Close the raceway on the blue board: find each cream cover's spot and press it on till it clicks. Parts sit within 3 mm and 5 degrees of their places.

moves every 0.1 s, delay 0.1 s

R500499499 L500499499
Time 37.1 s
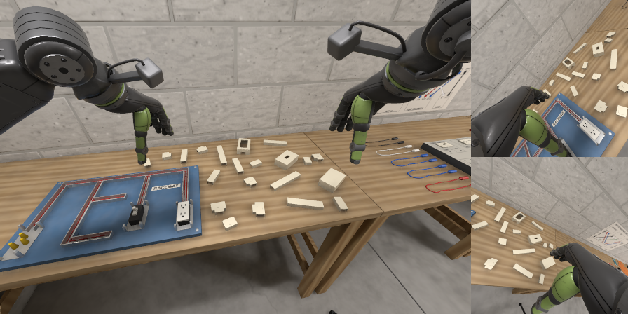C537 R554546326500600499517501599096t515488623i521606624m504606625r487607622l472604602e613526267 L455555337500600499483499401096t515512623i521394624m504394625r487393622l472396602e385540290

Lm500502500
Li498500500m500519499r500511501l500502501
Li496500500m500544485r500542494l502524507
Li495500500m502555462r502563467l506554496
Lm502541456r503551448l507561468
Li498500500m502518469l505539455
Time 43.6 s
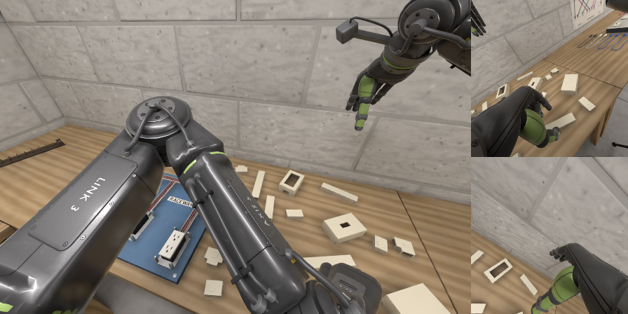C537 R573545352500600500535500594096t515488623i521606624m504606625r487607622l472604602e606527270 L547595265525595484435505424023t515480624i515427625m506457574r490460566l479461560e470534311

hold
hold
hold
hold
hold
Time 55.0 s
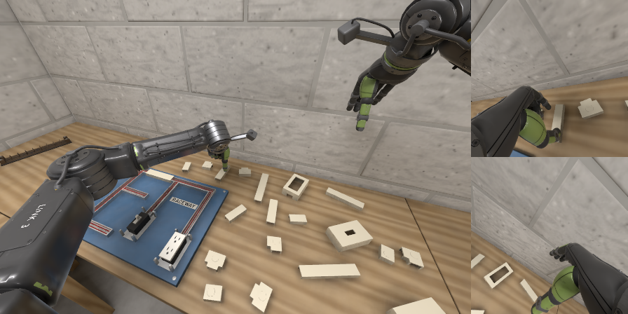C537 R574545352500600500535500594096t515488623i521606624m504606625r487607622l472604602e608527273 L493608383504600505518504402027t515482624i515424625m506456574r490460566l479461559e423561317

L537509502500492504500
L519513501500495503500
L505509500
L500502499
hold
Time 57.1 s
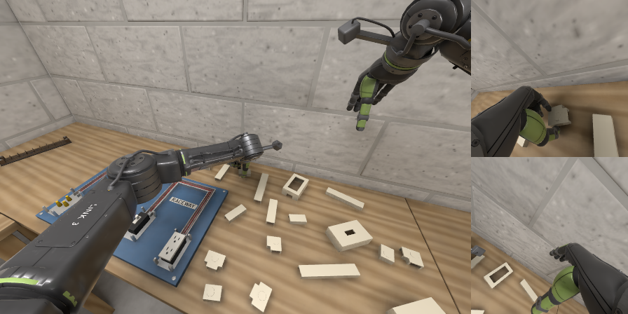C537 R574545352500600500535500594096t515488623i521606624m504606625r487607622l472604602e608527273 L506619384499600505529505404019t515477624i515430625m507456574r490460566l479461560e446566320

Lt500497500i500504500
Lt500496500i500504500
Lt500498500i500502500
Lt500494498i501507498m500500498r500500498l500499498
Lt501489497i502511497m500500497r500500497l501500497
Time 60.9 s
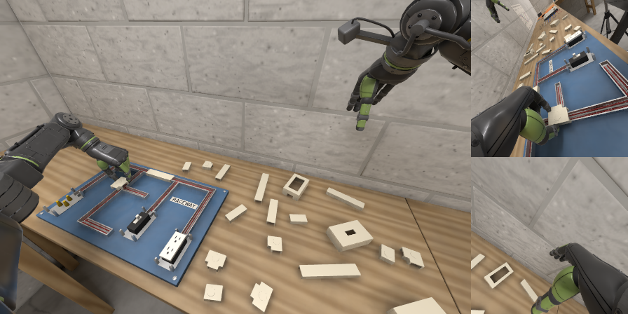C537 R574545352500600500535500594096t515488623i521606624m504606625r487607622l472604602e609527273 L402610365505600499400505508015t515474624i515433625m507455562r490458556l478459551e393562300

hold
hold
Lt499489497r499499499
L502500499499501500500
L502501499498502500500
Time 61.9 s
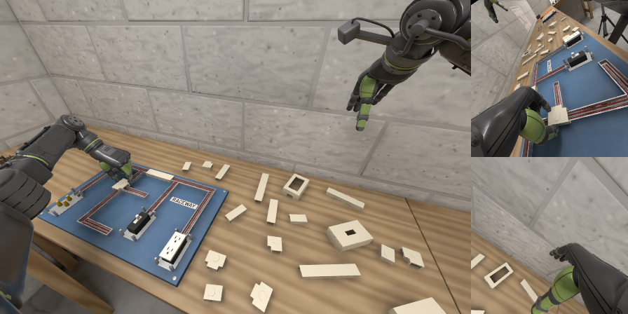C537 R574545352500600500535500594096t515488623i521606624m504606625r487607622l472604602e609527273 L402612365505600496401505511015t514474624i515433625m507455562r490457556l478459551e397563303

L501501498
Lt501489498
L501500498
hold
hold
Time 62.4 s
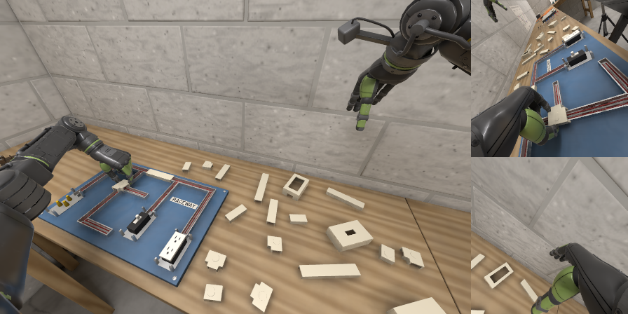C537 R574545352500600500535500594096t515488623i521606624m504606625r487607622l472604602e609527273 L402613365505600496401505510015t514474624i515434625m507455562r490457556l478459551e397563303

L501493498
L501488498
hold
L501498498
hold
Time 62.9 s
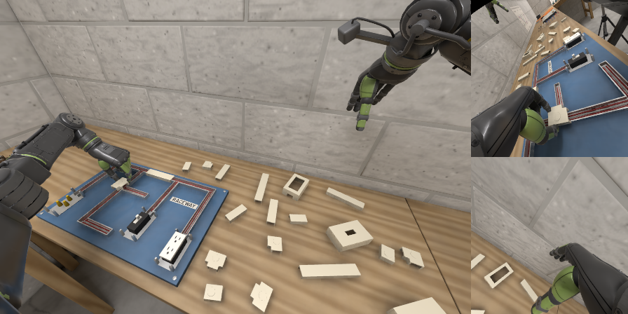C537 R574545352500600500535500594096t515488623i521606624m504606625r487607622l472604602e609527273 L402610365505600496401505510015t514474624i515434625m507455562r490457556l478459551e396562302

L501499499
Lt502488497
hold
hold
L501499498502498502500e491499493
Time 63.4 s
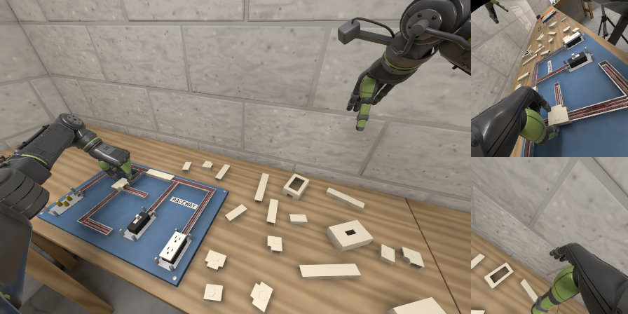C537 R574545352500600500535500594096t515488623i521606624m504606625r487607622l472604602e609527273 L402611365505600496401505511015t515474624i515434625m507455562r490457556l478459551e396562302

L502499497503497502500
L502500497503498501500
L501501498
L501502499
L502503499
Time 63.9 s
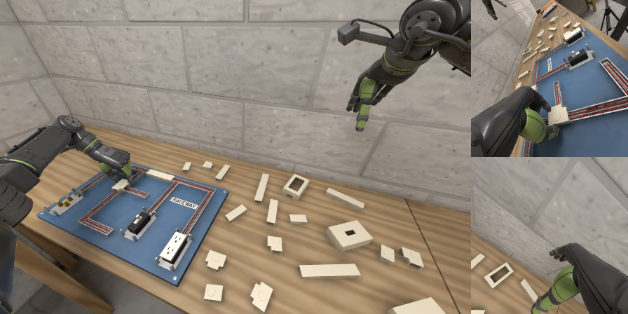C537 R574545352500600500535500594096t515488623i521606624m504606625r487607622l472604602e609528273 L402612365503600500400503508015t516474624i515434625m507455562r490457556l478459551e392563298

L502502499
L501501498
hold
L501499499
hold
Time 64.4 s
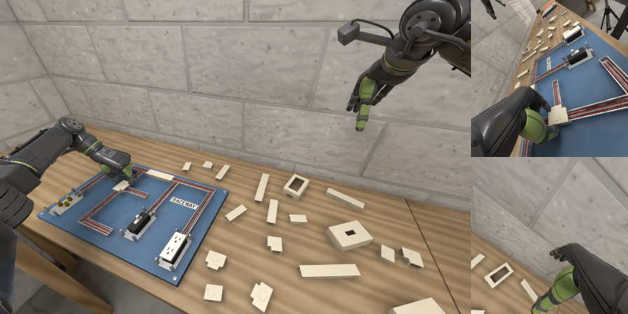C537 R574545352500600500535500594096t515488623i521606624m504606625r487607622l472604602e609528273 L402613365503600500400503508015t515474624i515434625m507455562r490457556l478459551e392564298

hold
L501501498501500500500t501485496i502513497
L500503498502500499500t501486497m500500501r500500501
L500503498502500499500t501495499i501504499m500500501r501500500
Lt500501500i500499500m500500499r500500499
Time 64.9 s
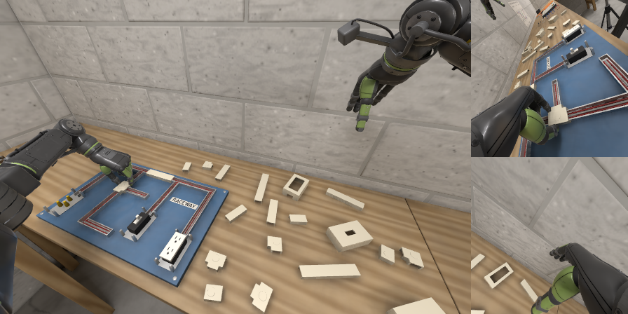C537 R574545352500600500535500594096t515488623i521606624m504606625r487607622l472604602e609528273 L402615365504600501400504508015t515474624i515433625m507455563r490457556l478459551e391564298

Lt500504500i500497500m500500499r500500499
L501496499t500505500i500495500
L501491499t500506500i500493500m500501505r500500503l500500503
L503487497t500504500i500495500m500501508r500501503l500501503
L512490491m500501509r500502507l501502506
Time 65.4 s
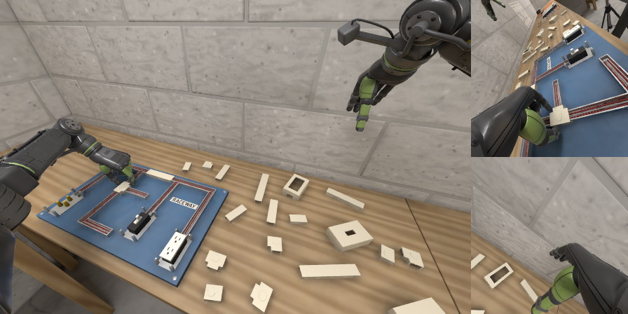C537 R574545352500600500535500594096t515488623i521606624m504606625r487607622l472604602e609528273 L402613365504600502400504508024t515480624i515427625m507456565r490457557l478459552e391564297

L521496485m499500506r500501503l500501504
L517502487m499500504l500500503
L507506494r500500502l500500502
L501511499t501499500m500500502e501501501
L500517499
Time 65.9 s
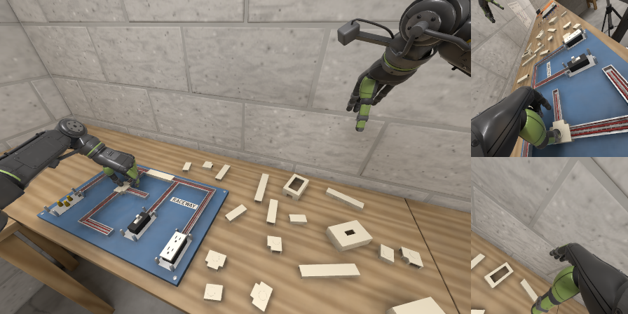C537 R574545352500600500535500594096t515488623i521606624m504606625r487607622l472604602e609528274 L408612361504600503400503508028t514484624i515425625m506457573r490459562l478460558e385565292

L500517499t502496500r500500502l501500501
Lt503496501r500500502
Lt503495501
Lt504494501r500501501l500501501
L499515499t504493501r500501501
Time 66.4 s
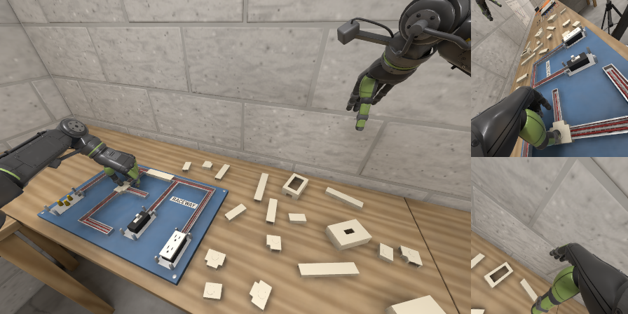C536 R574545353500600500535500594096t515488623i521606624m504606625r487607622l472604602e608528274 L408612362502600504400501508029t513484624i515425625m506457574r490459565l479461559e384564293

L499508499t504493501
L500499498t504494501i500499500
L506492495499502497500
L515486489500503497500
L530484478500506498500t499501499
L543487469499509499500t498503499
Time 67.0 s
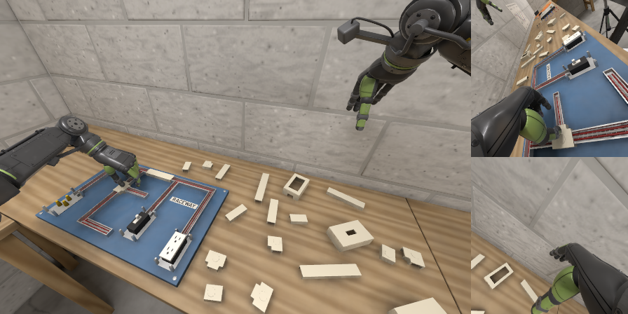C537 R574545352500600500535500594096t515488623i521606624m504606625r487607622l472604602e609527273 L413608357504600502401503511023t517479625i515424625m506457574r490460566l478461560e383563288

L551491464499510500500
L554495463499511500500t499502500e494496491
L555496463499512499500
L556495463499512499500
L556496462499511499500
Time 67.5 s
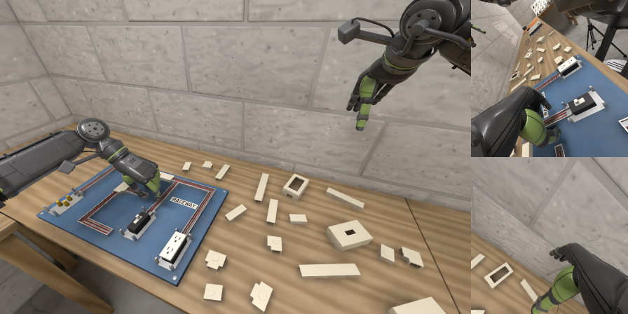C537 R574545352500600500535500594096t515488623i521606624m504606625r487607622l472604602e609527273 L437605341504600500404504529027t515482624i515424625m506457574r490460566l478461560e380562285

L555497462500511499500
L556499462500512499500
L556499462499512500500e517503522
L555500462499511500500
L555500463499511500500
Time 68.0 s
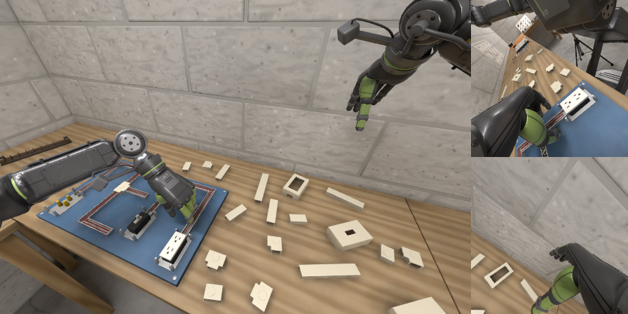C537 R574545352500600500535500594096t515488623i521606624m504606625r487607622l472604602e608527273 L469604318504600498414504550027t515482624i515424625m506457574r490460566l478461560e388564294

L555502463499511499500
L555503462499511499500e538506531
L554503462500512500500
L554503463500512500500
L552504464499511499500
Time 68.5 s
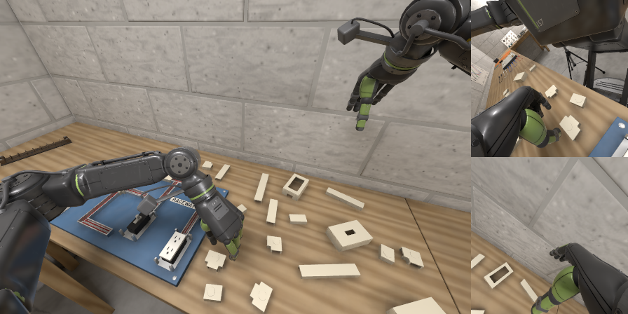C537 R574545352500600500535500594096t515488623i521606624m504606625r487607622l472604602e608527273 L498606298503600496427505568027t515482624i515424625m506457574r490460566l478461560e410568311

L547506467499509499500e553504520
L534510475500507500500e539504513
L518513486
L506509494500501499500
L500503499
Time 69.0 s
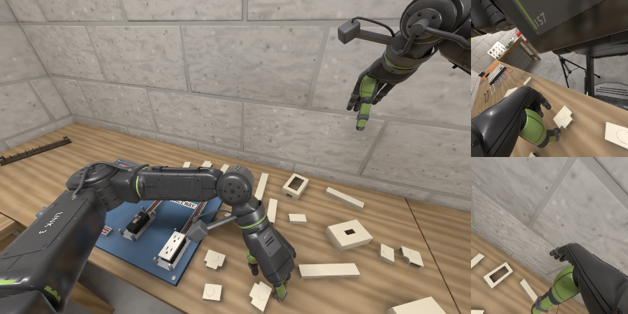C537 R574545352500600500535500594096t515488623i521606624m504606625r487607622l472604602e608527273 L516610285502600495436505576027t515482624i515424625m506457574r490460566l478461560e427570317

hold
hold
hold
hold
hold
L498500500
